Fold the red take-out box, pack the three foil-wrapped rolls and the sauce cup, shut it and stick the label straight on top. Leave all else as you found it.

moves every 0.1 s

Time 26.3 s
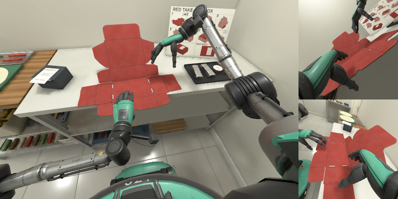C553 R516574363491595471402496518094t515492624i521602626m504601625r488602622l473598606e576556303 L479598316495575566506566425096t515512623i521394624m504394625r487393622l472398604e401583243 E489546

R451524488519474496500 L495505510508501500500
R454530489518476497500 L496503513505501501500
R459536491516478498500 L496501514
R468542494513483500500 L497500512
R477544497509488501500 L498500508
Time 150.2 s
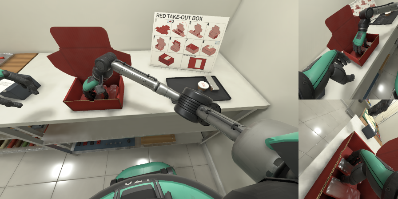C553 R438601331503599511400504492050t515514625i521579625m504579625r488580622l472582610e536568299 L396569303520598500460508409041t514481625i521425626m504425625r488425622l472424609e382567211 E489546

R501470500
R504456498
R510454495t500498500i500503500m500503500r500503500l500503500
R521456493t500492500i500508500m500508500r500509500l500508499
R533464492t500487500i500514500m500513500r500514500l501510498e526494509
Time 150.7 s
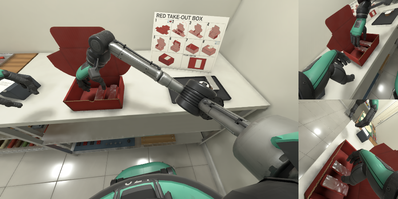C553 R443582330503599512400504492056t515512625i521582626m504582625r488583622l472586609e539562303 L396569303520598500460508409041t514481625i521425626m504425625r488425622l472424609e383567211 E489546

R546476493i500511500m500511500
R556485495499501500500
R561491498499503500500l500502500
R563494501499506500500
R565495506498511500500l499502499
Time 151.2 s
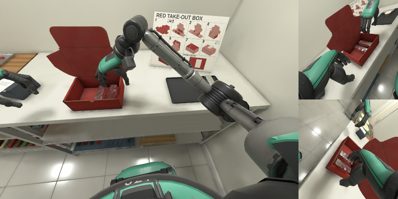C553 R469573328502599511400502496077t515501625i521593626m504593625r487594622l473594608e561565303 L396569303520598500460508409041t514481625i521425626m504425625r488425622l472424609e382567211 E489546

R567495510498516501500
R568495514498520501500
R569496516498522501500
R569497516498523501500
R569499516498523501500
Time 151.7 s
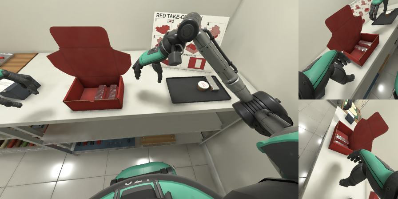C553 R503571335502600508404500530078t515501625i521593626m504593625r487594622l473592608e589566292 L396569303520598500460508409041t514481625i521425626m504425625r488425622l472424609e382567211 E489546

R569500517499523500500
R569500517499523500500
R568499517500523499500
R568500517500523499500
R566504517499523500500
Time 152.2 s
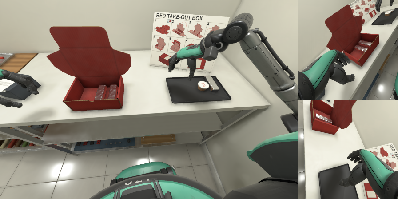C553 R538570343504600506424500565078t515501625i521593626m504593625r487594622l473592608e611558275 L396569303520598500460508409041t514481625i521425626m504425625r488425622l472424609e382567211 E489546

R563508516499523501500
R558515515498523502500
R552521514498521503500e512496473
R544524512498516503500
R536522509498511502500
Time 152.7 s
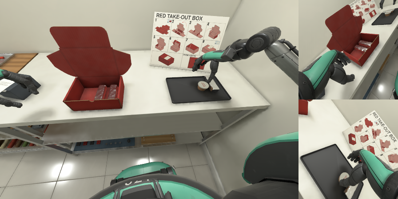C553 R567578351501600501453499588078t515501625i521593626m504593625r487594622l473592608e620554260 L396569303520598500460508409041t514481625i521425626m504425625r488425622l472424609e382567211 E489546

R526517506
R517511504500502500500
R509506502
hold
hold
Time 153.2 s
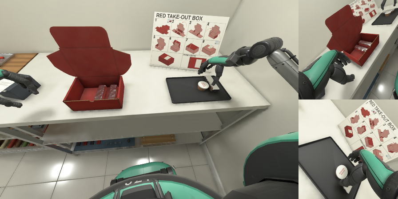C553 R575584352500600500457499590078t515501625i521593626m504593625r487594622l473592608e620557257 L396569303520598500460508409041t514481625i521425626m504425625r488425622l472424609e382567211 E489546

hold
hold
R499509500
R499518500
R499526500
R500527500
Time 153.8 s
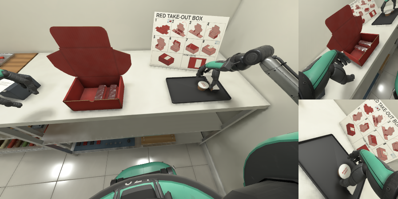C553 R575591352500600500457500590078t515501625i521593626m504593625r487594622l473592608e619559256 L396569303520598500460508409041t514481625i521425626m504425625r488425622l472424609e382567211 E489546

R500525499
R500521500
R500515500
R500510500
hold
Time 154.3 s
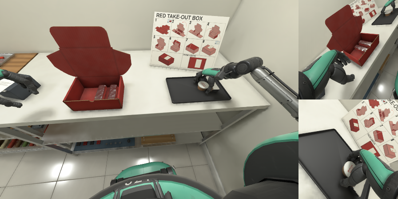C553 R575600352500600500457500590078t515501625i521593626m504593625r487594622l473592608e618562254 L396569303520598500460508409041t514481625i521425626m504425625r488425622l472424609e382567211 E489546

hold
hold
Rt500504500i500495500m500494500r500495500l500494501
Rt500510500i500490500m500489500r500490500l500488501
Rt500510500i500489500m500488500r500489500l500489500
Rt500510500i500489500m500488500r500489500
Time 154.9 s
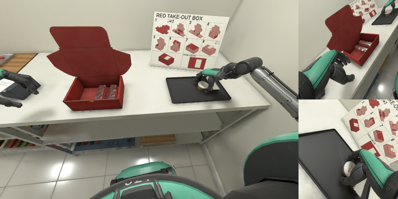C553 R575600352500600500457500590058t515509625i521583626m504582625r488584622l473579610e618562254 L396569303520598500460508409041t514481625i521425626m504425625r488425622l472424609e382567211 E489546

Rt500510500i500489500m500488500r500488500l499493499
Rt500510500i500488500m500488500r500488500l499489500
Rt500509500i500487500m500488500r500488500l500489500
Rt500500499i500500499m500500499r500495500l500498500
Rt500505499i500502499m501500499
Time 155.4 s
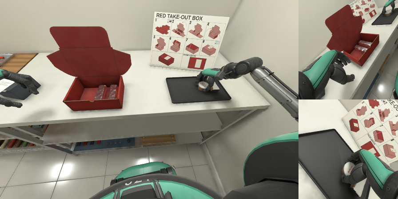C553 R575600352500600500457500590043t515514625i521570625m503574626r487570622l472569609e618562254 L396569303520598500460508409041t514481625i521425626m504425625r488425622l472424609e382567211 E489546

Rt500510498i500501499m501500498r500500499
Rt500511499i500498500m500497499
Rt499511499i500494500m500493499r500497499l500499500
Rm500492499r501497499l500497500
Rt499510498i500495499m500491498
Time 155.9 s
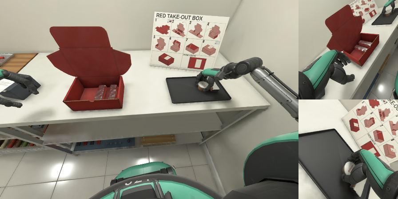C553 R575600352500600500457500590038t516518624i521569625m504574626r487571622l472569609e618562254 L396569303520598500460508409041t514481625i521425626m504425625r488425622l472424609e382567211 E489546

Rm500492498l500497500
R500495500t499511498
R499486499
R497474499
R494464498
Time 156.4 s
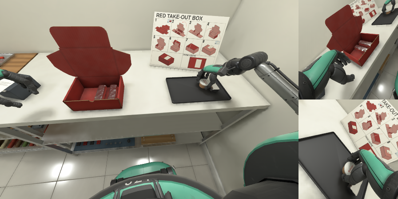C553 R574593352500600501457499590038t516518624i521568625m504574625r488571621l472567609e618561255 L396568303520598500460508409041t514481625i521425626m504425625r488425622l472424609e382567211 E489546

R486458497500500499500
R476457496500500498500
R463461495501499497500
R451467495502499497500
R442475495502499497500e480509539
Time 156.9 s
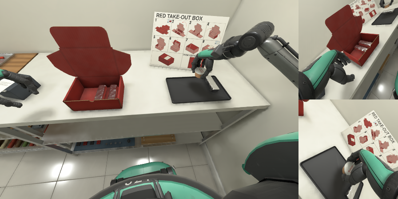C553 R557574350504600502457500590038t516518624i521568625m504574625r488571621l472567609e619552265 L396568303520598500460508409041t514481625i521425626m504425625r488425622l472424609e382567212 E489546

R436483495501499498500
R432490495501498499500
R431495494
R432498489
R434499483500498500500t498511499r500499500
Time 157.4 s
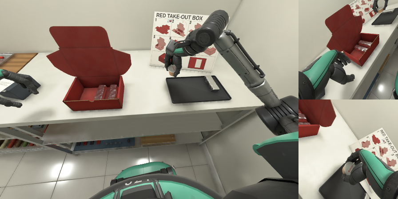C553 R523571346506600503455500589038t516518624i521568625m504574625r488571621l472567609e599563286 L396568303520598500460508409041t514481625i521425626m504425625r488425622l472424609e382567211 E489546

R436499477
R437500473500498501500
R437500472500499502500
R436501475500500502500
R435502479499501503500
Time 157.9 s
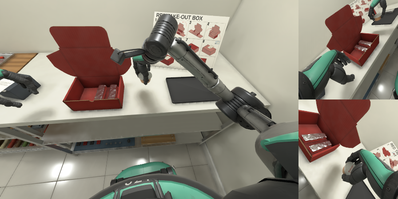C553 R490571333505600503453500588038t515518624i521568625m504574625r487572622l472567609e574567299 L396568303520598500460508409041t514481625i521425626m504425625r488425622l472424609e382567211 E489546

R435503484498502503500
R437503488498501503500
R440502493499500503500e454488509
R444503498e465475512
R448503502500499502500e471465514
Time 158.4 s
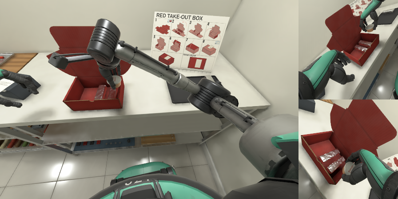C553 R459573329502600501454500589038t515518624i521568625m503574625r487572622l472567609e549563304 L396568303520598500460508409041t514481625i521425626m504425625r488425622l472424609e382567211 E489546

R450504505e470468510
R451504506499498501500e464478502
R450504506499498501500e462480498
R450503505e463472497
R454505505500499502500e467468497
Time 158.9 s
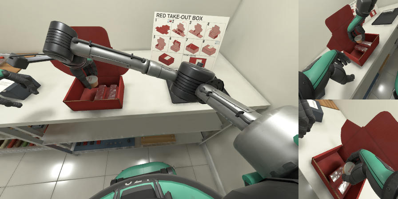C553 R434575331502600500452501588038t515518624i521568625m503574625r487572622l472567609e530549306 L396569303520598500460508409041t514481625i521425626m504425625r488425622l472424609e382567211 E489546

R460505505500498502500e471470495
R471507504e478478495
R483507503e486487496
R492505503e494494498
hold
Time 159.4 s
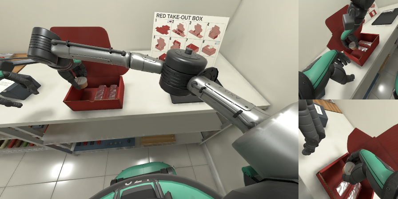C553 R422578333500600500451500587038t515518624i521568625m503574625r487572622l472567609e520539303 L396569303520598500460508409041t514481625i521425626m504425625r488425622l472424609e382567211 E489546

R500501500
R501500500
hold
R501506500e501497502
R500518500e501498501
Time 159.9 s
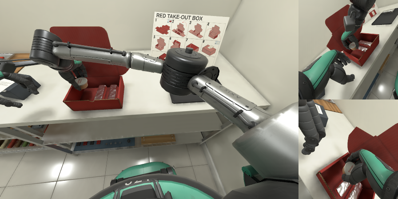C553 R422580333500600500451500587038t515518624i521568625m503574625r487572622l472567609e520538303 L396569303520598500460508409041t514481625i521425626m504425625r488425622l472424609e382567211 E489546

R501530501e501506500
R501536501e500512499
R501538500e500517498
R500533500
R500524500
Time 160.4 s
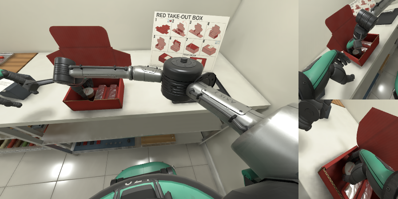C553 R423597333500600500451500587038t515518624i521568625m503574625r487572622l472567609e521544303 L396568303520598500460508409041t514481625i521425626m504425625r488425622l472424609e382567211 E489546

R500515500
R500508499t500505499i500499500m501496499r500499500
Rt500501500i500499500m500499500r500499500
Rt500499500i500501500m500501500r500501500l500501500
Rt500498500i500502500m500502500r500502500l500502500
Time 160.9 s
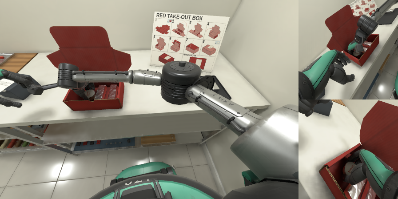C553 R423600333500600500451500587040t515516624i521568625m504575626r487572622l472568609e520546302 L396568303520598500460508409041t514481625i521425626m504425625r488425622l472424609e382567211 E489546

Rt500498500i500503500m500502500r500503500l500503500
Rt500497500i500504500m500503500r500503500l500504500
Rt500493500i500512501m500508500r500510500l500513500
Rt500488500i500517501m500512500r500514500l500518500
Ri500516500m500512499r500514500l501516500
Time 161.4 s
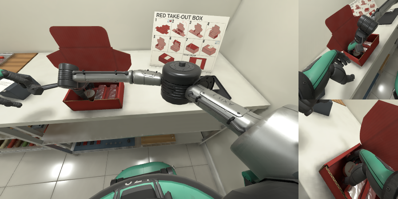C553 R423600333500600500451500587062t515507624i521584626m504585626r487585622l472585610e520546302 L396568303520598500460508409041t514481625i521425626m504425625r488425622l472424609e382567211 E489546

Rl501509499
Rm500503500
Rl500503499
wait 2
R500485500
R501469499
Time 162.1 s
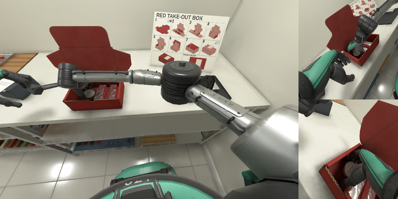C553 R423599333500600500451500587072t515503624i521590625m504590626r487591622l473592608e521545302 L396568303520598500460508409041t514481625i521425626m504425625r488425622l472424609e382567211 E489546

R504455497
R510453493t500503500i500496500m500497500r500498500l500495501e510473509
R522457490t500505500i500495500m500495500r500496500e521470514
R534465489500500499500t500505500r500496500l500496501e533475515
R548478492t500503500m500499500r500496500e545487516
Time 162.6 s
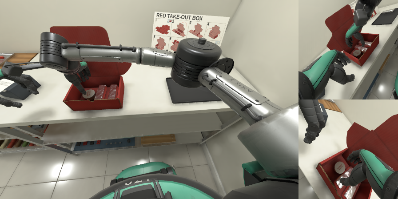C553 R431578330500600501451499587064t515507624i521585625m504586626r487587622l473587609e529534308 L396569303520598500460508409041t514481625i521425626m504425625r488425622l472424609e383567211 E489546

R556486496t501507500i499495500m500499499e554493514
R562494498t500501500i500499500m500499500e560499511
R563495499t500505500i500497500m500497500e562500505
R565496500500498499500t500499500i500502500m500499500e564501500
R566496502500495498500t500499500e567500494
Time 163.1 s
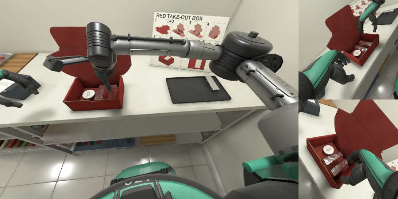C553 R460573328500600501450499587057t515511624i521582625m504584625r487585622l473587609e559532312 L396569303520598500460508409041t514481625i521425626m504425625r488425622l472424609e382567211 E489546

R568498506500489498500e572501486
R569496511501485497500e575499477
R571497513502481497500e574499468
R571496514502479496500
R571497515501479497500
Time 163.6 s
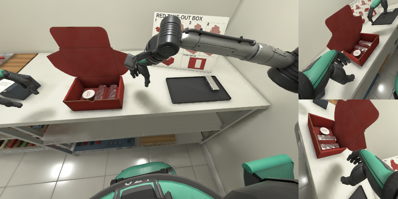C553 R495571334503600504429499570059t515510624i521584625m504584625r487585622l473587609e595532299 L396569303520598500460508409041t514481625i521425626m504425625r488425622l472424609e382567211 E489546

R571497515501479498500
R572499515501479499500
R572499516500479499500
R571499516500479499500
R571499516500478499500
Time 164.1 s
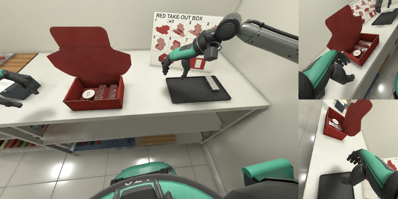C553 R532570342503600507408500540059t515510624i521584625m504584625r487585622l473587609e617532277 L396569303520598500460508409041t514481625i521425626m504425625r488425622l472424609e382567212 E489546

R571500516500478499500
R570501516500478499500
R568505516500478499500
R565510515500478499500
R560517514501478499500e496501508
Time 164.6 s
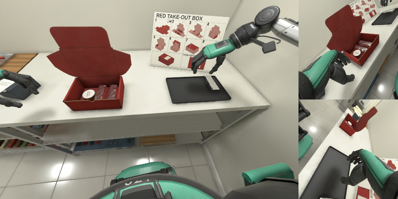C553 R567572349500600508400499504059t515510624i521584625m504584625r487585622l473587609e620532271 L396569303520598500460508409041t514481625i521425626m504425625r488425622l472424609e382567211 E489546

R554522513502480499500
R546523511502484499500
R538522509501489499500
R528517506
R518511504500498499500
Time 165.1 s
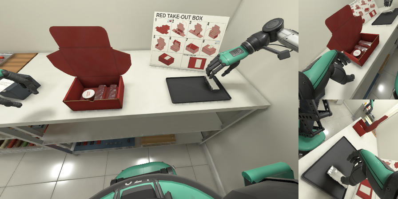C553 R589582354497599510402499480059t515510624i521584625m504584625r487585622l473587609e617534276 L396568303520598500460508409041t514481625i521425626m504425625r488425622l472424609e382567211 E489546

R508505502
hold
R500500500
hold
R500501500
R501509501500503500500
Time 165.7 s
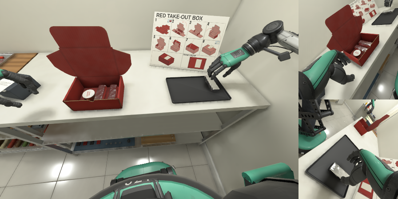C553 R591584355498599510402500480059t515510624i521584625m504584625r487585622l473587609e617534277 L396568303520598500460508409041t514481625i521425626m504425625r488425622l472424609e382567211 E489546

R501518502500507500500
R501525502500508500500
R501527502500506500500
R500525501
R500521501501501500500
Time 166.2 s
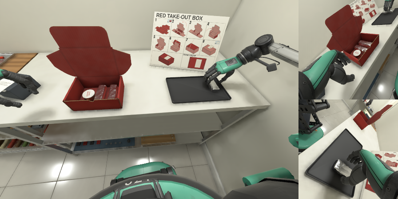C553 R592595356499599510401500489059t515510624i521584625m504584625r487585622l473587609e617537276 L396568303520598500460508409041t514481625i521425626m504425625r488425622l472424609e382567211 E489546

R500515500
R500509500500501500500
R500504500
R500501500500500500500
hold
Rt500506500i500494500m500495500r500495500l500495500
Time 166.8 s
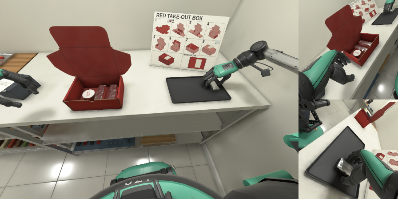C553 R592600356499599511401500490059t515510624i521584625m504584625r487585622l473587609e617538276 L396568303520598500460508409041t514481625i521425626m504425625r488425622l472424609e382567211 E489546

Rt500511500i500488500m500489500r500489500l500489500
Rt500512500i500488500m500488500r500488500l500489500
Rt500511500i500488500m500488500r500488500l500490500
Rt500510500i500490500m500489500r500489500l500490500
Rt500500499i500499500m500501500r500496500l500496500
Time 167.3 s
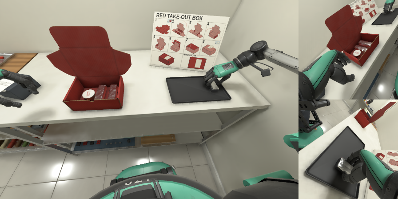C553 R592600356499599511401500490036t515520625i521571626m504570626r487570622l473572610e617538276 L396568303520598500460508409041t514481625i521425626m504425625r488425622l472424609e382567211 E489546

Rt501506498i500499499
Rt501511497i500498499m500502499r500501499
Rm500499499
Rt500511498i500493498m500496499r500498499l500498500
Ri500492498l500497500
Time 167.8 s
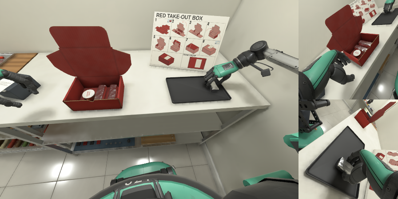C553 R592600356499599511401500490035t516522624i521572625m504572625r487570622l473571610e617538276 L396568303520598500460508409041t514481625i521425626m504425625r488425622l472424609e382567211 E489546

Rr501498500
hold
R500494500
R499485499
R497473499
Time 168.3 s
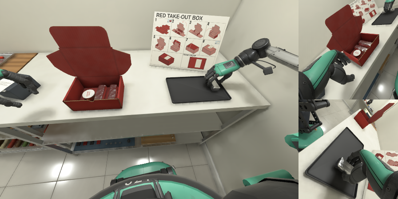C553 R592596356499599511401500490035t516521624i521571625m504571625r488570622l473568610e617537275 L396568303520598500460508409041t514481625i521425626m504425625r488425622l472424609e382567211 E489546

R493462498
R484457496
R473456493499500500500
R460461490e502490498
R447467487498500500500e500491501
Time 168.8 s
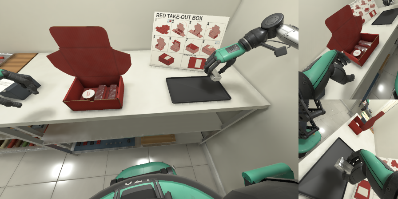C553 R578576353500600510401501490035t516521624i521571625m504571625r488570622l473568610e618533274 L396568303520598500460508409041t514481625i521425626m504425625r488425622l472424609e382567211 E489546

R439476484498501500500
R434484483498501500500
R432491483
R431496483499500501500
R431499483
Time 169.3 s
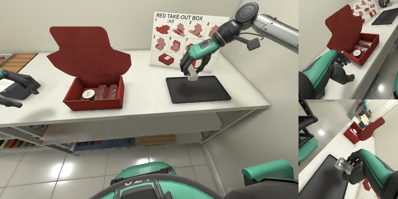C553 R545570344500600507400501491035t516521624i521571625m504571625r488570622l473568610e616532278 L396569303520598500460508409041t514481625i521425626m504425625r488425622l472424609e382567211 E489546

R430500483e484500523
R430499483
R430499482
R430500482500502500500t499510498r500498499
R430500483501504500500e467498531
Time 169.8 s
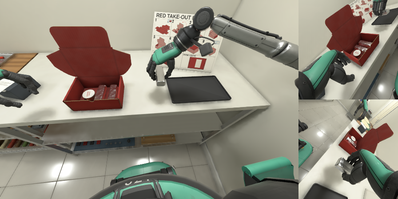C553 R509571336501600507400501492035t515521624i521571625m504571625r488570622l473568610e604533292 L396568303520598500460508409041t514481625i521425626m504425625r488425622l472424609e382567211 E489546

R431501483502506500500e463495530
R430502483502508499500e457494530
R431502485502509498500e451493529
R433503489502508498500e446493526
R438505497502504499500e445496521
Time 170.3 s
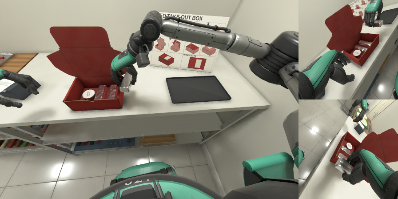C553 R474572328505599509400505505035t515521624i521571625m504571625r488570622l473568610e581530307 L396569303520598500460508409041t514481625i521425626m504425625r488425622l472424609e382567211 E489546

R444507506502498499500
R453509512501493499500
R461510515501491500500
R472511514501492501500
R483510510501495501500
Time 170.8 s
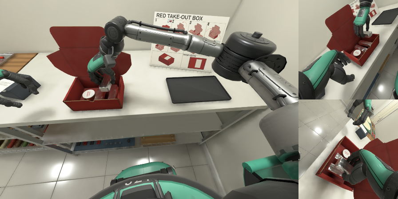C553 R454577334505599511400506493035t515521624i521571625m504571625r488570622l473568610e558532312 L396569303520598500460508409041t514481625i521425626m504425625r488425622l472424609e383567211 E489546

R493506505
R498503502500499500500
hold
hold
hold
hold
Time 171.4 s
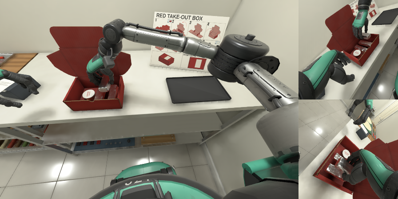C553 R452578334505599511400505492035t515521624i521571625m504571625r488570622l473568610e555534312 L396569303520598500460508409041t514481625i521425626m504425625r488425622l472424609e382567211 E489546

R500508500
R500517500
R500525500
R500526501e500509499
R500524500e500507499
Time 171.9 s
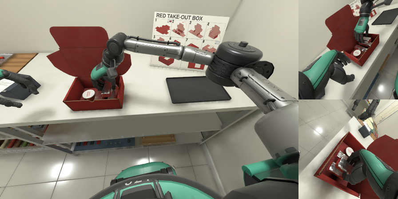C553 R452588335505599511400506492035t515521624i521571625m504571625r488570622l473568610e555538312 L396569303520598500460508409041t514481625i521425626m504425625r488425622l472424609e382567211 E489546

R500518500
R500513500
R500508500t500508499i499495500m501498500r500499500
Rt500503500i500498500m500499500
Rt500499500i500501500m500501500r500501500l500501500
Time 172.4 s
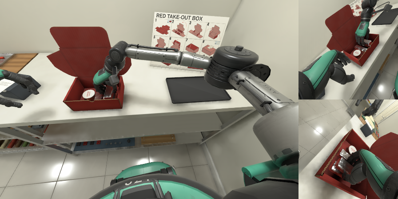C553 R452593335505599511400505492036t515520624i521571625m504571625r488570622l473568610e555540311 L396569303520598500460508409041t514481625i521425626m504425625r488425622l472424609e382567211 E489546

Rt500499500r500502500l500502500
Rt500499500i500502500m500502500r500503500l500503500
Rt500498500i500503500m500503500r500503500l500503500
Rt500495500i500506500m500506500r500507500l500507500
Rt500495500m500506500r500507500l500511500
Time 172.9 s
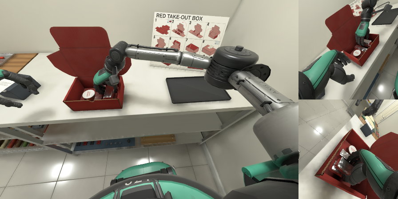C553 R452594335505599511400506492045t515516624i521577625m504576625r488576622l473574610e555540311 L396569303520598500460508409041t514481625i521425626m504425625r488425622l472424609e382567211 E489546

Rt500497500
hold
R500498500
R501489499
R502478499t500504500i500497500m500498500r500497500l500499500
